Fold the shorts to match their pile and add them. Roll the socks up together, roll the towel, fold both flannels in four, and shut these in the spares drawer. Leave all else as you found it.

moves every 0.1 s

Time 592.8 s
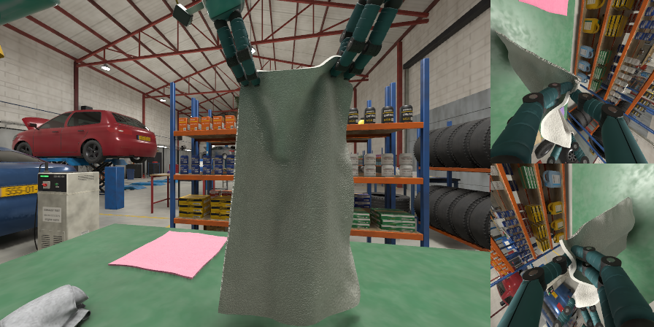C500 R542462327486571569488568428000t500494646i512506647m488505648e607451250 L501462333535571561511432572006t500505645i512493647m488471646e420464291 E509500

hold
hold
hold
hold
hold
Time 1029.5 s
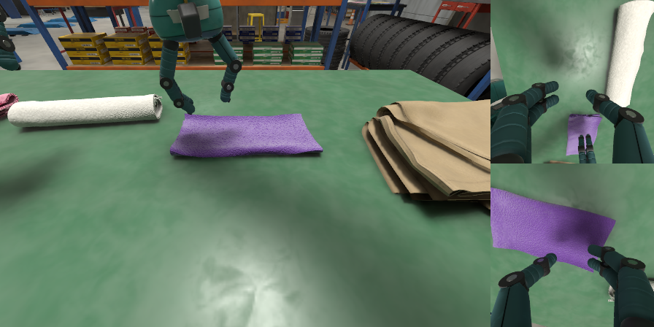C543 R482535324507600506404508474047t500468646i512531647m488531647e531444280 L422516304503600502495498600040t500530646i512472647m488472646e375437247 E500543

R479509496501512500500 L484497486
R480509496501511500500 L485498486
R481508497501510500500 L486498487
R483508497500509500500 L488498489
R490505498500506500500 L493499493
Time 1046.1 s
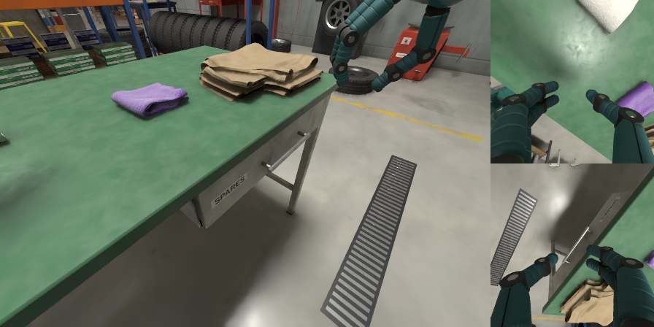C543 R543524317479597515403477510042t500470645i512529647m488529646e596423265 L413515297503600502495498600040t500530646i512472647m488472646e369437237 E500543

R506518498504506512500
R506520499504506512500
R505521499504506513500
R504522500504506513500
R504523500504507513500
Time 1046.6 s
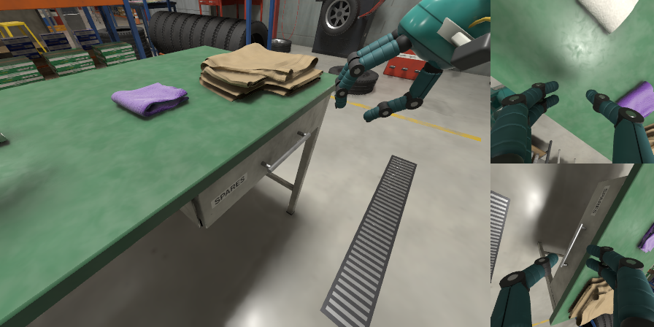C543 R545535317459588525413454518042t500470645i512529647m488529646e606433263 L413515297503600502495498600040t500530646i512472647m488472646e369437237 E500543

R503523500504507513500
R502523500504506513500
R502524501504506513500
R501525502504506513500
R500525502504507513500
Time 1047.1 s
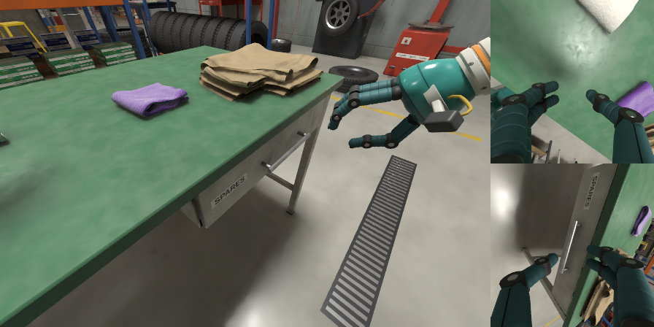C543 R546548318443573538429433523042t500470645i512529647m488529646e617454259 L413515297503600502495498600040t500530646i512472647m488472646e369437237 E500543

R498523503504507512500
R496522504504506512500
R495525505503505512500e511567472
R495527506503506512500e503569471
R491526507504506512500e495571469
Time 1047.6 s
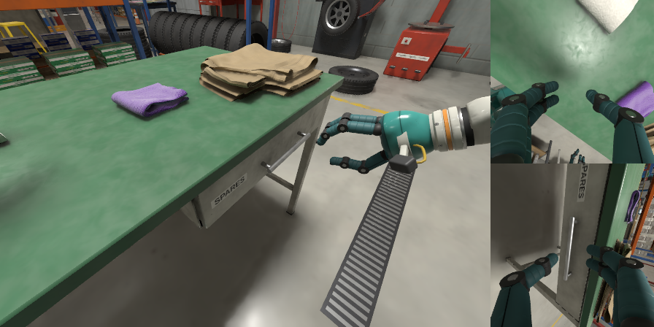C543 R544561321434557549449418526042t500470645i512529647m488529646e624487246 L413515297503600502495498600040t500530646i512472647m488472646e369437237 E500543

R491526507504506511500e487570468
R492524509504506510500e479564469
R492525508503506510500
R491523508503506509500
R491522508503505508500
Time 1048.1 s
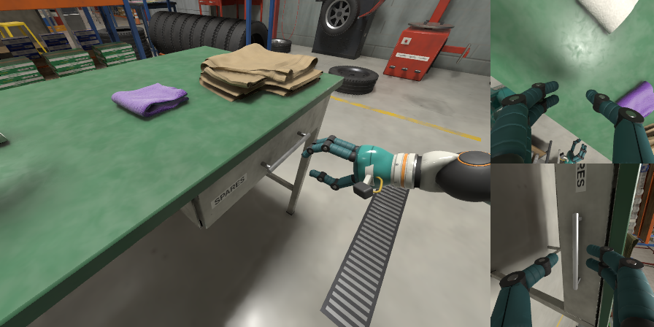C543 R540575326430540559468409524042t500470645i512529647m488529646e611520231 L413515297503600502495498600040t500530646i512472647m488472646e369437237 E500543

R494514506502504506500
R497506502501502503500
R499501500
R500500500
Ri500499500
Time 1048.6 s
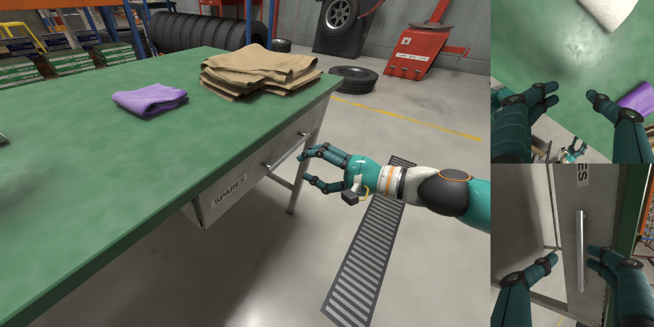C543 R538579327430535562474406523042t500470645i512529647m488529646e605528228 L413515297503600502495498600040t500530646i512472647m488472646e369437237 E500543

R497500502t500504500i500495500m500495500
R494501505501500501500
R491501507t500502500i500499500m500499500
R490501508501500501500t500506499i500495499m500496499
R489501510501500501500t500500501i500499500m500500501
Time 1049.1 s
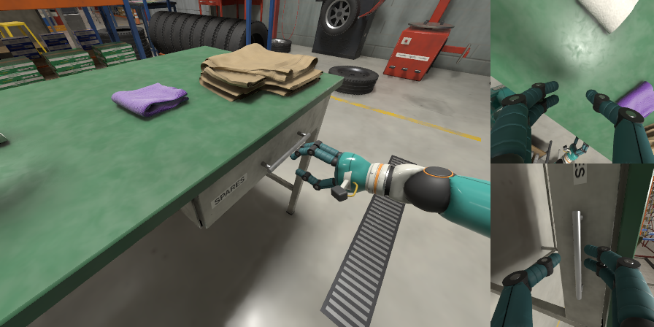C543 R534579330429533562475406522033t500475645i512525646m488524646e601530230 L413515297503600502495498600040t500530646i512472647m488472646e369437237 E500543

R489503510501500501500t500505499i500495499m500496499
R488502510501500502500t500500501i500500501m500501500
R488501510501500502500m500500501
R488501510502500501500t500498501m500501501
R489502509t500499500i500501500
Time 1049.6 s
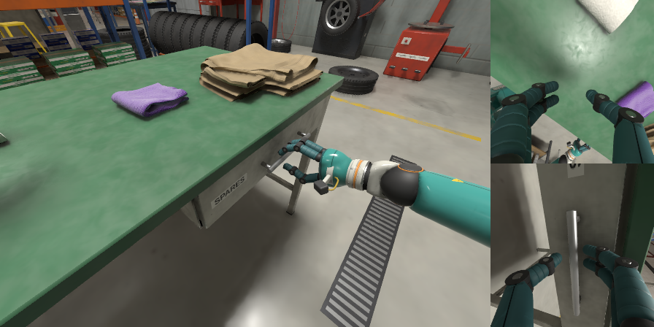C543 R528580336428529563478404519032t500475646i512524647m488524647e592532234 L413515297503600502495498600040t500530646i512472647m488472646e369437237 E500543

R490502508501500501500
R492502508
R494501505501500501500
hold
hold
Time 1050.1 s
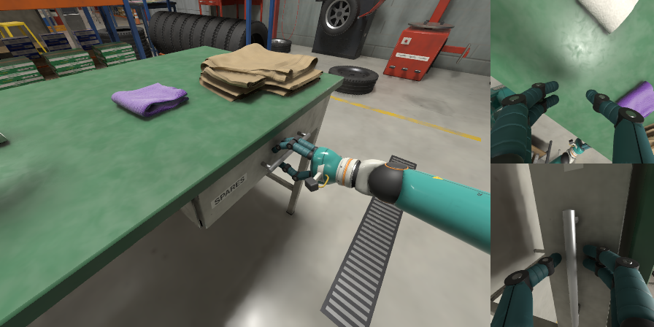C543 R525581339428527563480404518032t500475646i512524647m488524647e587534237 L413515297503600502495498600040t500530646i512472647m488472646e369437237 E500543

hold
Rt500505500i500495500m500495500
Rm500495500
Rt500505500i500495500m500495500
Rt500505500i500495500m500494500
Rt500505500i500495500m500495500
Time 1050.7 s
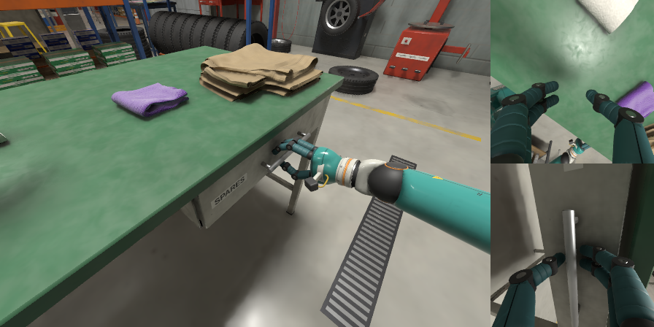C543 R525581339428527563479404518019t500481646i512518647m488517647e587534237 L413515297503600502495498600040t500530646i512472647m488472646e369437237 E500543

Rt500505500i500495500m500494500
Rt500505500i500494500m500494500
Rt500505500i500494500m500494500
Rt500505500i500494500m500494500
Rt500505500i500494500m500494500
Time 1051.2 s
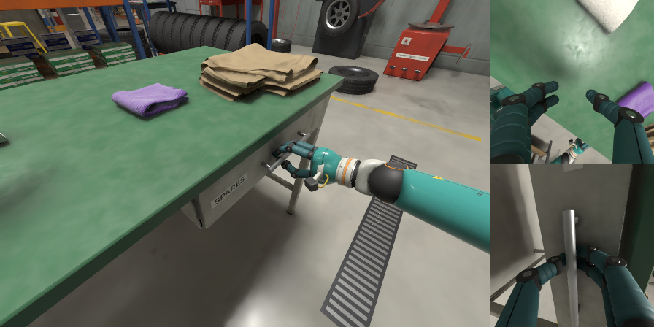C543 R525581339428527563479404518004t500489646i512510647m488509647e587534237 L413515297503600502495498600040t500530646i512472647m488472646e369437237 E500543

Rt500505500i500494500m500494500
Rt500501499i500499499m500499499
Rt500506497i500496498m500496498
Rt500513493i500491495m500491495
Rt500521488i500485492m500485492
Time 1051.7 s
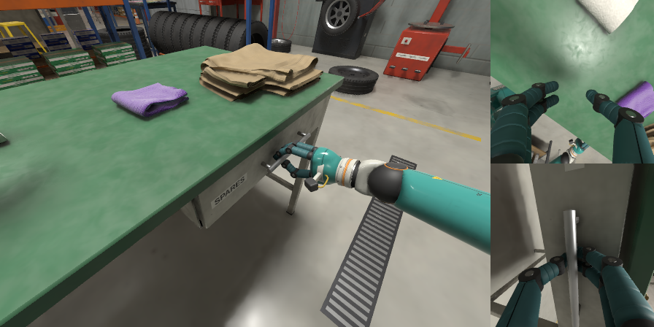C543 R525581339428527563479404518000t500493644i512504645m488503645e587534237 L413515297503600502495498600040t500530646i512472647m488472646e369437237 E500543

Rt500520488
Rt500520489i500488494m500487493
Rt500518490
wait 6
R505498496
R510498492
